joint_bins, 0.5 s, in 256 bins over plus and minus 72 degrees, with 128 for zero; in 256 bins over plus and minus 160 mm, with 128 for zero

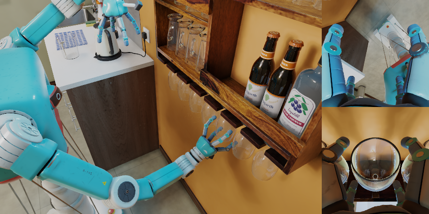R joints 36 30 -37 51 -117 -52 117, 679 -351 988, 85 1 52, -37 71 60, 110, tips 0 -62 123, 62 0 123, 0 62 123, -62 0 123. L joints 122 21 -62 55 112 -115 159, 418 -15 1307, 0 0 -100, 0 -100 0, 126, tips 0 73 123, 73 0 123, 0 -73 123, -73 0 123. Torso joints 478. Camera 209 -775 1612, 33 69 -64, 89 -46 -4

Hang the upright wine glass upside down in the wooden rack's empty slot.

111 131 133 148 126 127 120 255 128 121 128 135 128 128 128 135 128 121 128 128 128 128 128 128 128 128 128 255 128 128 128 128 128 128 128 128 128 128 128 128 128
